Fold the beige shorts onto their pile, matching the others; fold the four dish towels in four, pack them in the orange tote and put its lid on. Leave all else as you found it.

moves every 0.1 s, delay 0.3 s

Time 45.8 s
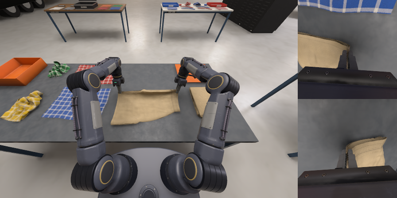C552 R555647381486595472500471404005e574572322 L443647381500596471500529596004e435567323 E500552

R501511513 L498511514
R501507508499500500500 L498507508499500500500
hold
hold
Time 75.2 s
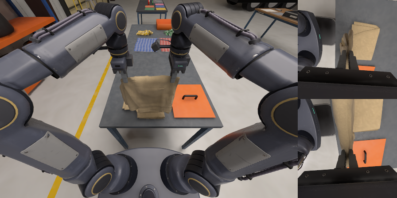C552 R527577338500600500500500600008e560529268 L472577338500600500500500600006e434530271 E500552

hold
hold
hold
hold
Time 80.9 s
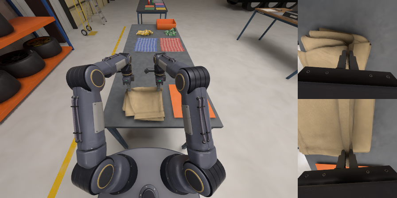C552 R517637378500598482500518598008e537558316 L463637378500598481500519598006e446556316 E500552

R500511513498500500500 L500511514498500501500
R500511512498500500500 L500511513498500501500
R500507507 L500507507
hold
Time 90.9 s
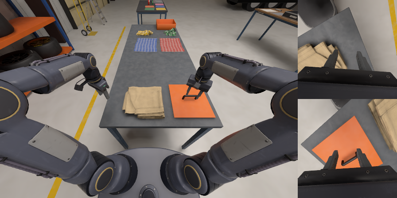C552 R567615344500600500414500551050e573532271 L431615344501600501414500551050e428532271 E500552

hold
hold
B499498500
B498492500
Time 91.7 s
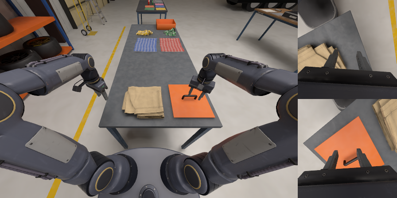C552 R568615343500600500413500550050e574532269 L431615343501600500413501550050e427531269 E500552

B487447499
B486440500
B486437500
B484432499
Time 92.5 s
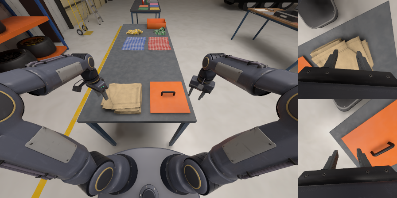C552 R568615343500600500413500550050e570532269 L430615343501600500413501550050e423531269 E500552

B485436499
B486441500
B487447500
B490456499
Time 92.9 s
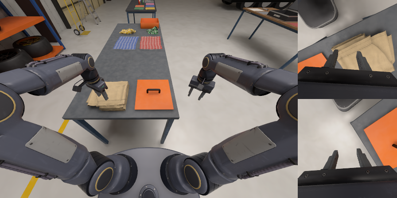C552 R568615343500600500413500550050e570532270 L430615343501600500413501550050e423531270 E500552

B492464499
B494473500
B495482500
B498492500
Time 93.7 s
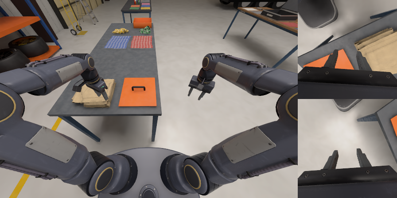C552 R567615343500600500413500550050e573532269 L430614343501600500413501549050e426531269 E500552

B501474529
B501468535
B502462542
B502458548
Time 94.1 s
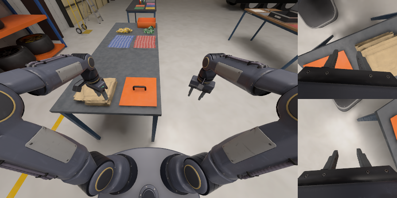C552 R568615343500600500413500550050e573532268 L430615343501600500413501550050e426531270 E500552

B502453553
B502448558
B503443564
B504438569
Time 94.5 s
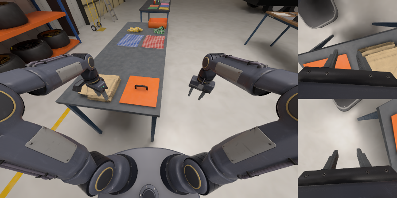C552 R568615343500600500413500550050e572532267 L430615343501600500413501550050e425531270 E500552

B504436571
B505433574
B505429580
B505428580
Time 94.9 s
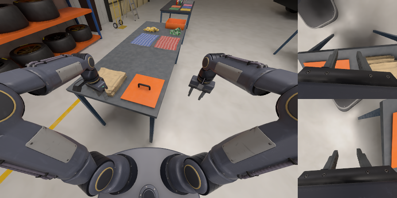C552 R568615343500600500413500550050e571532267 L430615343501600500413501549050e424531271 E500552

B505427582
B506424585
B506423586
B507422588
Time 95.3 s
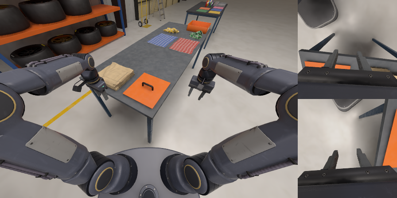C552 R568615343500600500413500550050e571532267 L430615343501600500413501550050e424531271 E500552

B507422587
B506424585
B506424585
B506425585
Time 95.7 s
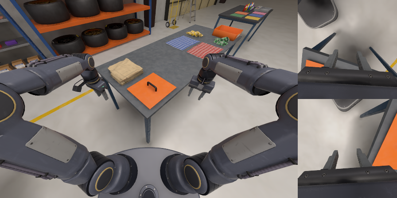C552 R568615344500600500413500550050e570532267 L430614343501600500413501549050e424532272 E500552

B505427581
B505429579
B504435573
B504437571
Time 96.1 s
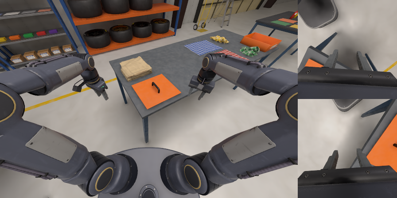C552 R568615343500600500413500550050e571532267 L430615343501600500413501550050e424531272 E500552

B504441566
B503444562
B503450556
B502454552
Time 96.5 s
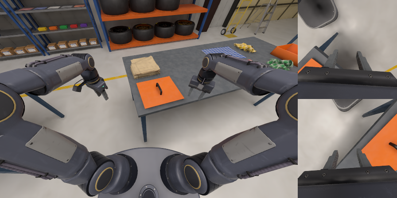C552 R568615343500600500413500550050e571532267 L430615343501600500413501550050e424531271 E500552

B502459547
B501465539
B501470533
B500476527
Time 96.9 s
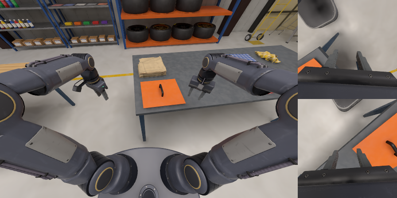C552 R568615343500600500413500550050e572532268 L430615343501600500413501549050e425531270 E500552

B500481521
B500488514
B501494506
B501497502
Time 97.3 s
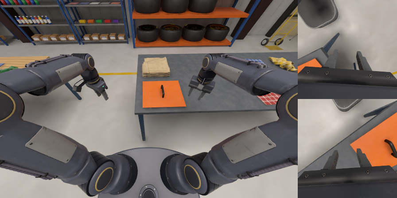C552 R568615343500600500413500550050e573532268 L430615343501600500413501549050e426531269 E500552

B501495500
B501491500
B502486499
B503481499
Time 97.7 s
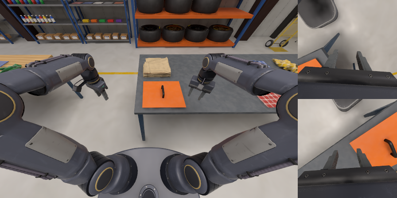C552 R568615343500600500413500550050e574532269 L430615343501600500413501550050e427531269 E500552

B504477500
B505472500
B506468500
B507464500
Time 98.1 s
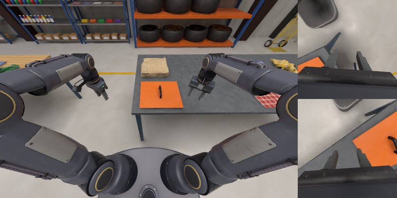C552 R568615343500600500413500550050e573532269 L431615343501600500413501550050e426531269 E500552

B508460500
B508456500
B508452500
B509448500
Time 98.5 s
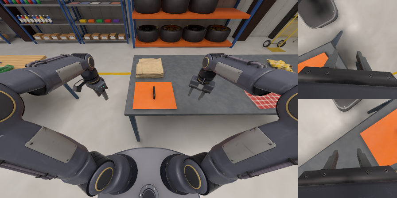C552 R568615343500600500413500550050e572532268 L430615343501600500413501550050e425531269 E500552

B510445499
B510443499
B511439499
B512436500
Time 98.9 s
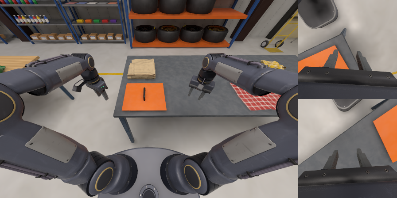C552 R568615343500600500413500550050e571532268 L430615343501600500413501550050e424531269 E500552

B512434500
B512431500
B512429500
B513428499
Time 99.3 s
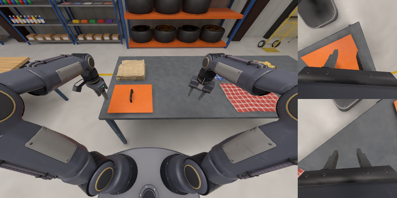C552 R568615343500600500413500550050e570532268 L430615343501600500413501550050e423531268 E500552

B514425499
B514423499
B514422500
B514422500
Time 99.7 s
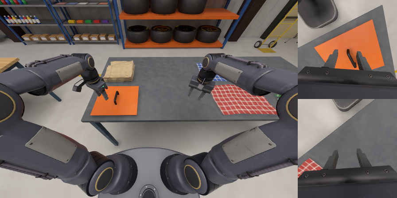C552 R568615343500600500413500550050e570532268 L430615343501600500413501550050e423531268 E500552

B514422500
B514421499
B514423499
B514421500
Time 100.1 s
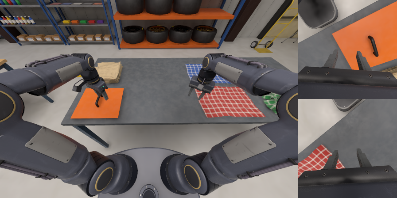C552 R568615343500600500413500550050e570532268 L431615343501600500413501550050e423531268 E500552

B514423500
B514425499
B514426499
B513427500
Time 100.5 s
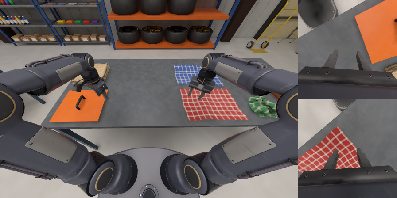C552 R568615343500600500413500550050e569532268 L430615343501600500413501550050e423531268 E500552

B512428500
B512430500
B512432499
B512434499
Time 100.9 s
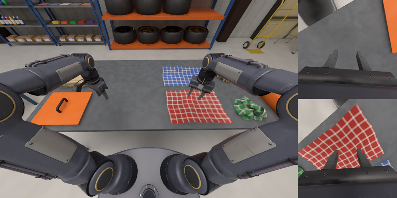C552 R568615343500600500413500550050e570532268 L430615343501600500413501550050e423531268 E500552

B512435500
B511440500
B510444500
B510447500
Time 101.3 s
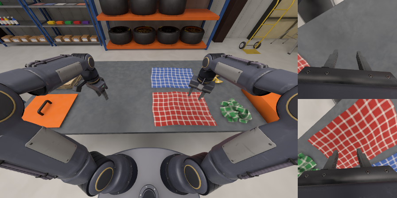C552 R568615343500600500413500550050e570532268 L430615343501600500413501550050e423531268 E500552

B509450500
R499499499 L499500499 B508452499
B507458499
B507461500
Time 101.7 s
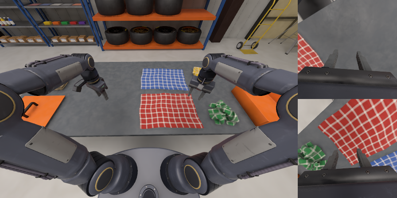C552 R568615343500600500413500550050e571532268 L430615343501600500413501550050e424531268 E500552

B507465500
B506470500
B505473500
B504478500
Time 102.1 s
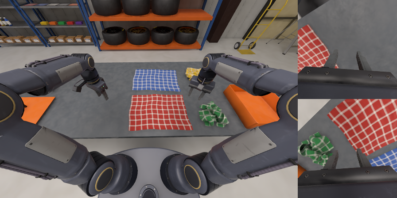C552 R568615343500600500413500550050e572532268 L430615343501600500413501549050e425531268 E500552

B503483500
B502488500
B501491500
hold
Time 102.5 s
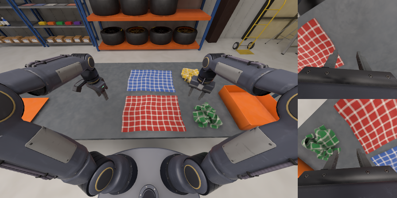C552 R567615343500600500413500550050e572532268 L430615343501600500413501549050e425531269 E500552

hold
hold
hold
hold
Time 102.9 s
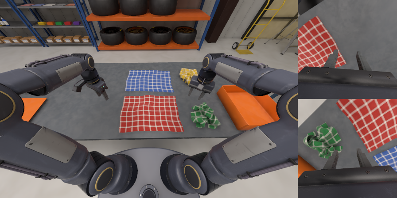C552 R568615343500600500413500550050e573532269 L430615343501600500413501549050e426531269 E500552

R485505488500497500503 L518505511500497500503
R469510477500493500500 L535510522500493500500
R463513472500491500500 L543513527500492500500
R464513473500492500500 L542513526501492500500
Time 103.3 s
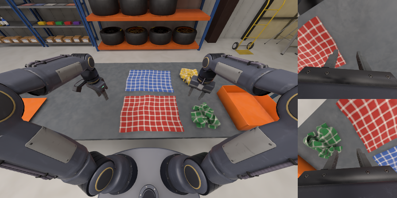C552 R567615343500600500413500549050e574532269 L431615343501600500413501549050e427531269 E500552

R465513474500492500500 L540513525500492500500
R466513476500492500500 L539513524500492500500
R467514477500492500500 L538514523501492500500
R469514479500492501500 L535514520501492500500
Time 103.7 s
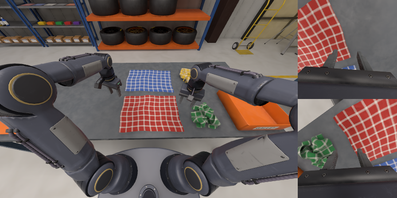C552 R552620332500600500408500539053e574531264 L448620354500600500408501539053e435533281 E500552

R469514479500491501500 L534514519500492500500
R471514481500492500500 L533514518500492500500
R472514483500492500500 L531514516501492500500
R472514484500492500500 L530515514501492500500
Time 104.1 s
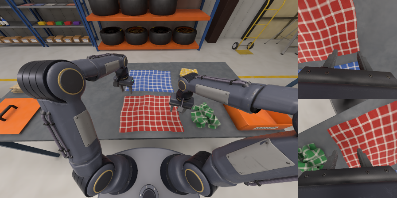C552 R539626323500600500404500528053e573531263 L463626364500600499404500528053e445537293 E500552

R474514486500492500500 L528514512501492500500
R475515488500492500500 L527514510500492500500
R475515490500491501500 L526515508500491500500
R476515492500491501500 L525515507501491500500
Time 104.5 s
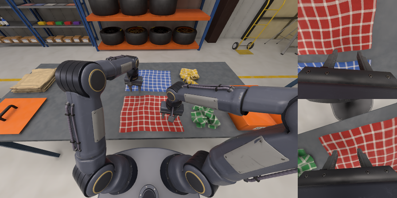C552 R527633316501600500401500516053e570531266 L476633371500600500401500516053e455543301 E500552

R478515494500492500500 L523515505501492500500
R479515495500493500500 L522515502500493499500
R479516497500495500500 L521516501500495499500
R478517499 L521517500
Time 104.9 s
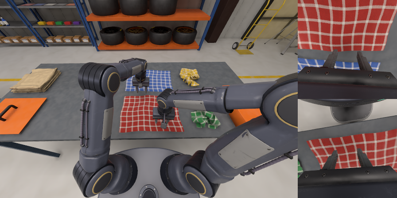C552 R517639313500600500400500504053e564531272 L487639375499600500400499504053e463548306 E500552

R479518499 L520517500
R481517499 L518517500
R485516499 L515516499
R490514499 L510514499
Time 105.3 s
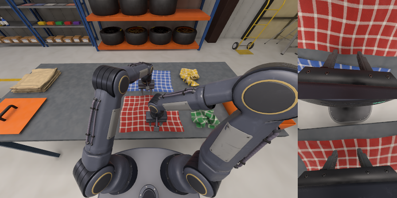C552 R508646312501600500400501498053e555532280 L496646375500600500400500498053e469553309 E500552

R495511499 L504511499
R498510499 L501509499
R500508499 L499508499
R501507499 L500507499
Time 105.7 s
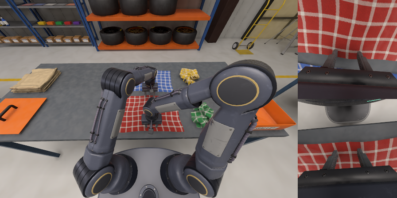C552 R503653312500600500400500498053e547534286 L502653375500600500400500498053e473557312 E500552

R500506499 L500506499
R500504499 L500504500
R500502499
hold
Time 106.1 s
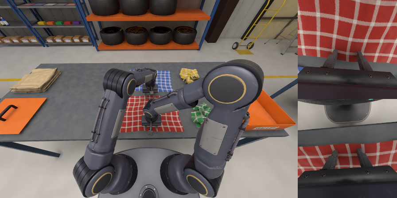C552 R503656312500600500400500498053e544535288 L502656375500600500400500498053e474559313 E500552

hold
R500502499500500500493 L499502499500500500493
hold
hold
L499502499500500501504
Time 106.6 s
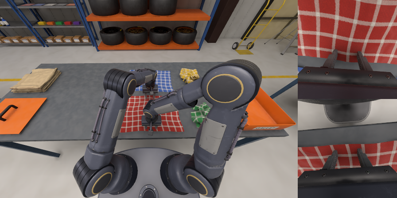C552 R503657312500600500400500498053e544536289 L502657376500600500400500498053e474559313 E500552

hold
hold
R500502499500500500495 L499502499500500500495
hold
